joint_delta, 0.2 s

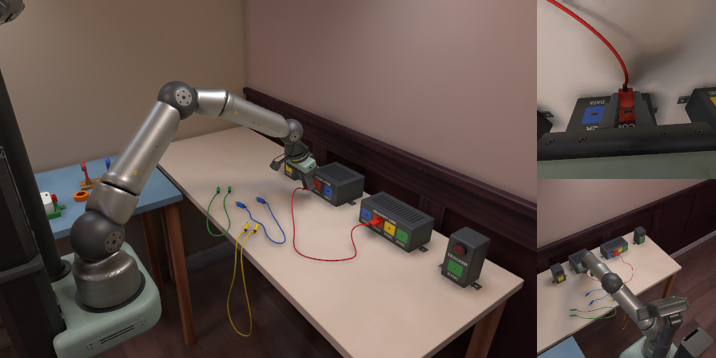R joints -26 46 -33 81 32 41 -14, 720 53 54, 35 -1 -94, 2 100 0, 19. Torso joints 393. Camera -64 -844 698, 50 73 -46, 82 -57 -1

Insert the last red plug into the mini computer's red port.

R505510501483500507503491
